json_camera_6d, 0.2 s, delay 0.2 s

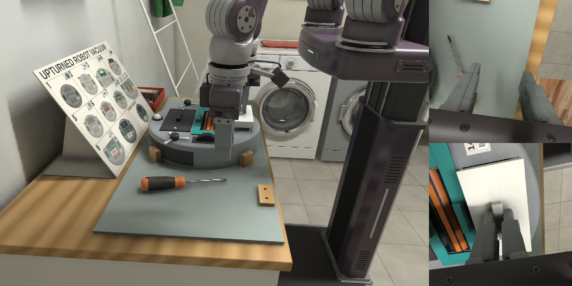R 75 -101 883, -2 89 46, 100 4 -3, 11. L 19 5 570, -4 89 46, -14 45 -88, 52. Base. Camera 436, 3 -89 -46
{"right": {"position": [0.075, -0.101, 0.883], "rotation": [0.049, -0.457, 0.888, 0.999, 0.041, -0.034], "gripper": 0.011}, "left": {"position": [0.019, 0.005, 0.570], "rotation": [0.990, 0.094, -0.105, -0.136, 0.450, -0.882], "gripper": 0.052}, "base": [0.000, 0.000, 0.000]}

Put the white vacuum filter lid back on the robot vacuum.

{"right": {"position": [0.074, -0.087, 0.889], "rotation": [0.048, -0.457, 0.888, 0.999, 0.041, -0.033], "gripper": 0.000}, "left": {"position": [0.018, 0.005, 0.570], "rotation": [0.990, 0.094, -0.105, -0.136, 0.450, -0.883], "gripper": 0.052}, "base": [0.000, 0.000, 0.000]}
